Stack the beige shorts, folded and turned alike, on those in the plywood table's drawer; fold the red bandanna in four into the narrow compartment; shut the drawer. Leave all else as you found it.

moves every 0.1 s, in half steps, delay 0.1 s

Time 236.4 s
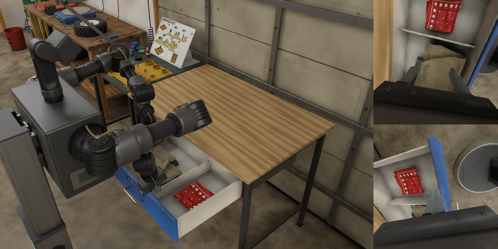C535 R457766500518597515424524439000e494668509 L455747567522597505424521439070e412654611

R443536489500500497500 L456476555501498502500
R456548496 L457478552502498503504
R472554499502500499500 L460484547504500502500
R484552502502500499500 L467486542
R491542502 L475490533
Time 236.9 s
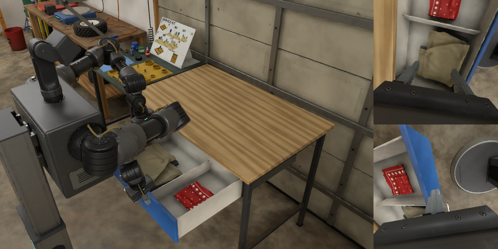C535 R448777499520597516425525439000e479682518 L445742579521597507424521439079e400650620

R497530502502500499500 L480494523
R498516501 L489498511
hold
hold
hold
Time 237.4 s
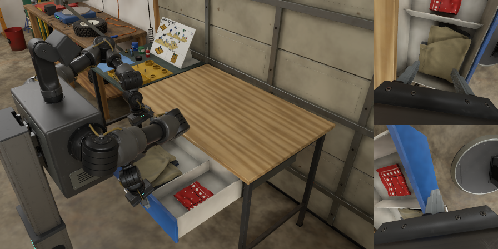C535 R447781500520596517425526439000e479686517 L442742582521598507424521439079e396649622

hold
R502500503
R507500505499502498500
R511502507
R512502509
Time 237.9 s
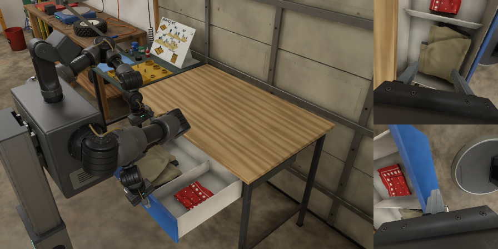C535 R448781501521596516425527440000e480685516 L442742582521598507424521439079e396649622

R513502510502500499500
R513502510
R514502512
R514502512502500499500
R516502513
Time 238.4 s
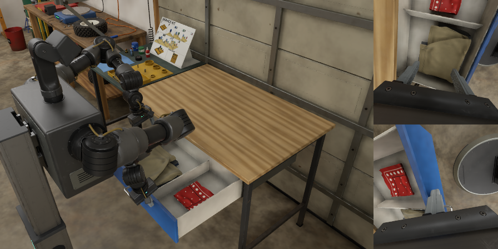C535 R451781503522596517425528440000e485684513 L442742582521598507424521439079e396649622

R516502513502500499500
R520502515
R522502518503500498500
R526500520502500496500 L501500502
R529500523502500496500
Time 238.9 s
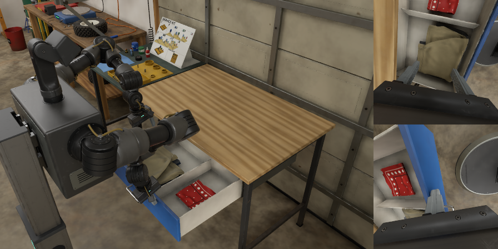C535 R455782506523596518425529440000e490682510 L442742582521598507424521439079e396649622

R529500523502500496500
R530500525505500496500
R533500525e531502465
R534500527505500496500e534506463
R534500527
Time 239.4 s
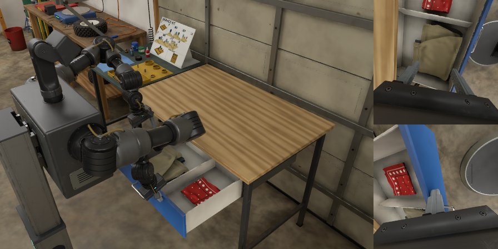C535 R462782511525595520426532441000e496682504 L442742582521598507424521439079e396649622

R533500525503500495500
R531500526e523502474
R531500526503500495500e525514467
R534500527
R533500525505500496500
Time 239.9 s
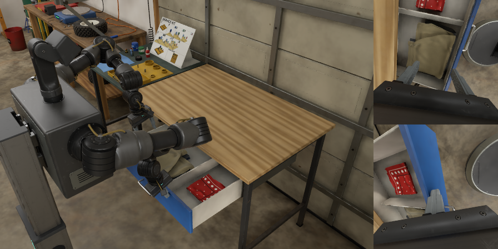C535 R469782517527594521427535441000e502683497 L442742582521598507424521439079e396649622

R534498527
R531498526503500495500
R532498528e514504479
R531498526e515510473
R531498526505500496500e516510472
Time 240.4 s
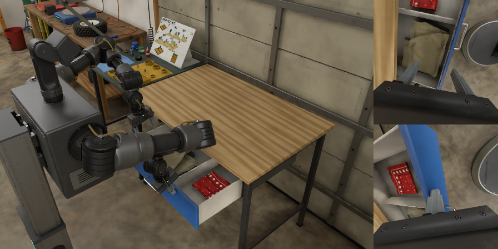C535 R476782523529593523428537442000e505683492 L442742582521598507424521439079e396649622

R531498526
R531498526505500496500
R531498526503500495500
R531498526
R531498526503500495500
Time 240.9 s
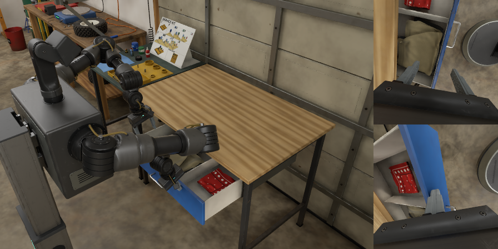C535 R482782528532592525429540443000e508683489 L442742582521598507424521439079e396649622

R531498526
R531498526505500496500
R531498526
R531498526505500496500
R531498526e501488502
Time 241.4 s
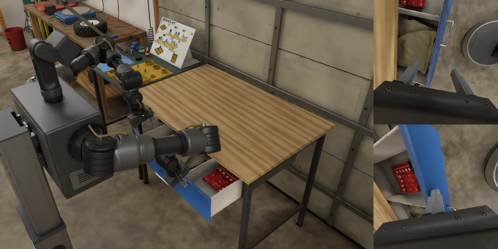C535 R489782533533590527429543443000e509682487 L442742582521598507424521439079e396649622

R531498526503500495500
R531498526
R531498526503500495500
R531496526
R531496526503500495500
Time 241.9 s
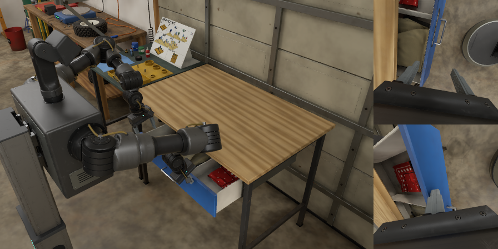C535 R496782539536589528431546444000e509680487 L442742582521598507424521439079e396649622

R531496526
R531498526503500495500
R530498525
R530498525505500496500
R530498525505500496500
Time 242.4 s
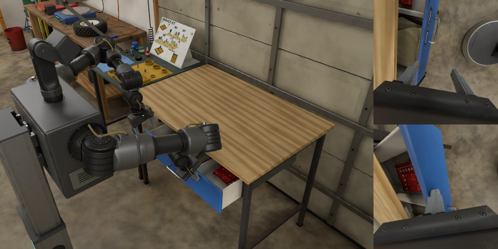C535 R503782544538588530432548445000e509680487 L442742582521598507424521439079e396649622

R531498526e498494507
R531498526502500496500
R528498526502500496500
R527498525503500495500
R526496523
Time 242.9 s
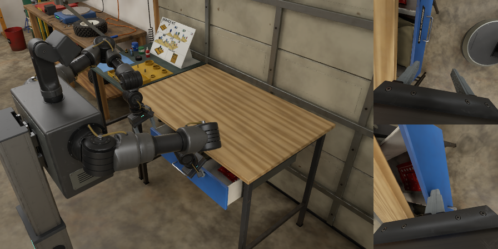C535 R510782550540586531433551446000e509680488 L442742582521598507424521439079e396649622

R525496521503500498500
R523496520503500498500
R520498520
R518498516502500496500
R516498513502500496500
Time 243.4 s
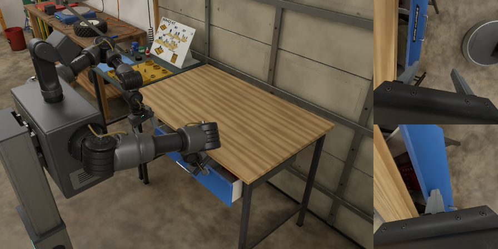C535 R515782554541585532433552447000e508680489 L442742582521598507424521439079e396649622

R513498513
R511498511503500498500
R511498511
R510498510e502508493
R509498508e503512490
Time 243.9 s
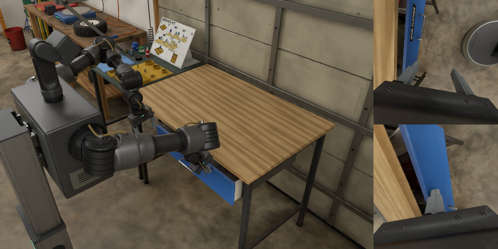C535 R518782556542584533434554447000e508681489 L442742582521598507424521439079e396649622

R505498506
hold
hold
hold
R502500503503498498500
R505502506505498496500
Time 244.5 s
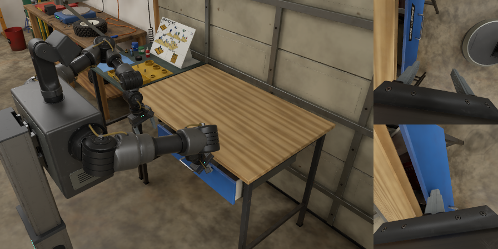C535 R519782557543584534435554447000e508682488 L442742582521598507424521439079e396649622

R507504509506500495500
R507506509505500496500
R507506509505500496500
R507508509503498495500
R509510508
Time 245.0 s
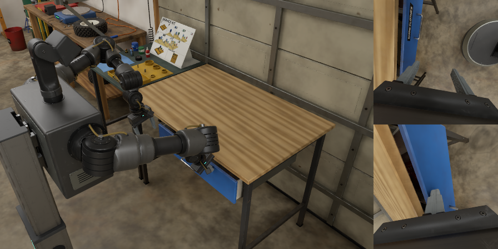C535 R521782559546580537437559449000e508684488 L442742582521598507424521439079e396649622

R508510507502500496500
R508508507503500498500
R508508507505500496500
R511508507505500496500
R511508507
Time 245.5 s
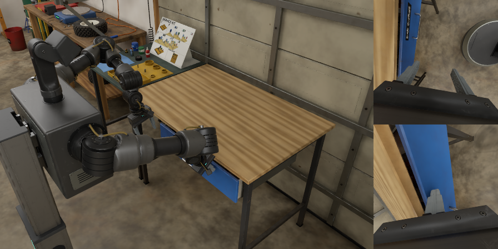C535 R522784560548578539439562451000e507685488 L442742582521598507424521439079e396649622

R511508507502500496500
R509510508502500496500
R509510508502500496500e496516495
R509506508e498518491
R509504505
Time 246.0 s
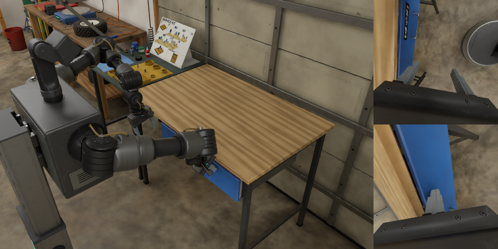C535 R524785562551576540441565452000e506688488 L442742582521598507424521439079e396649622

R511502507
R511502507
R511502507
R508502507
R500500500
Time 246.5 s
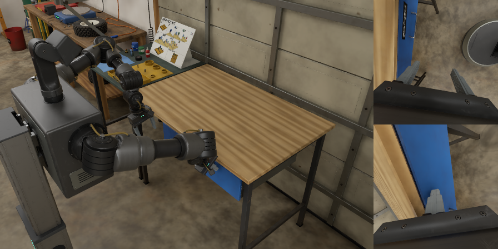C535 R526785563550576540441565452000e506689488 L442742582521598507424521439079e396649622

hold
hold
hold
hold
hold
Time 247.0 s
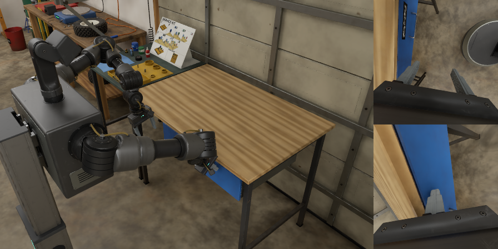C535 R526785563551576540441565452000e506689488 L442742582521598507424521439079e396649622

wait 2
R497500500500500500510
R488494491501500502508
R477486480500500503516
R464474464497500505500
R454466452495500507516
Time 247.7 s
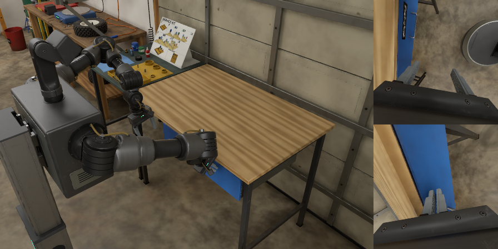C535 R523783561550577540440564452016e508687486 L442742582521598507424521439079e396649622

R450458446492500509500e526468472
R453456443490500510510e525466473
R457454442490500510500e523464474
R461452441490500513509e519464475
R465452439490500513500e519462475
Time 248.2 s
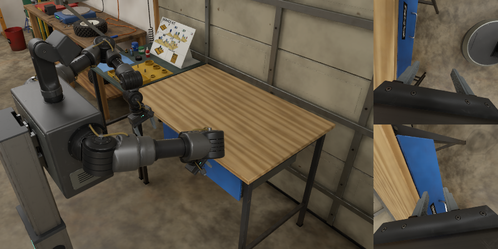C535 R512773548544583536436556448043e514680479 L442742582521598507424521439079e396649622

R471450437490500513509e521458471
R474450434489500511500
R479448435489500511509
R482446435489500511500
R486446434490500513508
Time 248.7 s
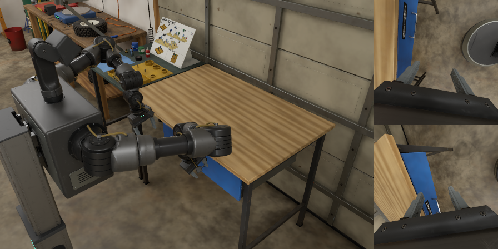C535 R506761533535589529431546444063e519669471 L442742582521598507424521439079e396649622

R491446433490502513500
R494446434489502511506
R497450438490500510500e515446458
R499456447492500509503e510446464
R502466460493500508500e505452468
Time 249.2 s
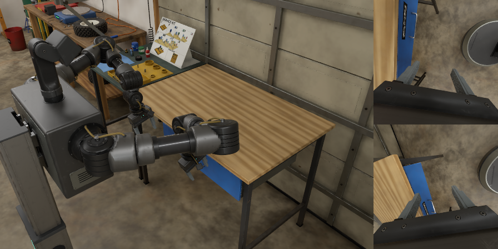C535 R504749518527594523427535441080e522657460 L442742582521598507424521439079e396649622

R501474472e503466478
R500486484497500502500e501486489
hold
hold
hold
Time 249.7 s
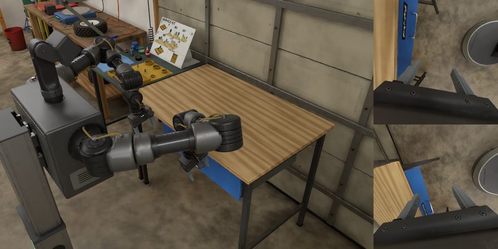C535 R504744513524595520426531440080e522653457 L442742582521598507424521439079e396649622

hold
hold
hold
hold
hold
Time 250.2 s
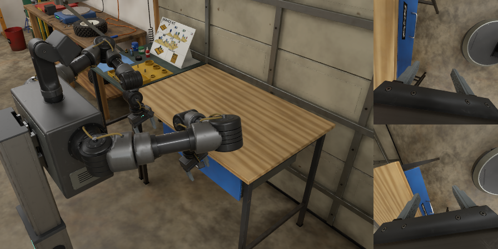C535 R504744513524595520426531440080e522653457 L442742582521598507424521439079e396649622

hold
hold
hold
hold
hold
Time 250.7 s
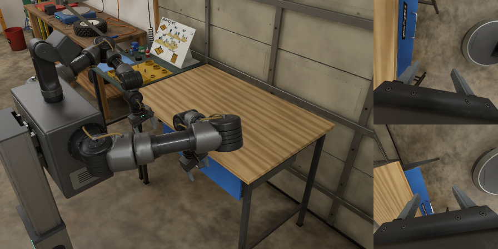C535 R504744513524595520426531440080e522653457 L442742582521598507424521439079e396649622

done
